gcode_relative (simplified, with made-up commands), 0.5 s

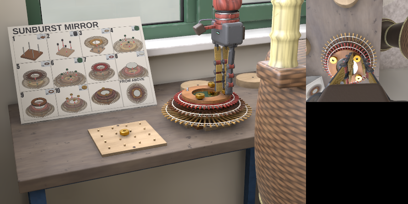R 417 97 109, -1 0 -100, -100 -7 1, 23. Camera -647 569 474, 92 -23 -33, -25 -97 -3

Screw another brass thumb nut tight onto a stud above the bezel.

G91 G1 X-0.2 Y-0.5 Z-0.1 A0.0 B-0.1 C-56.5 S17.5
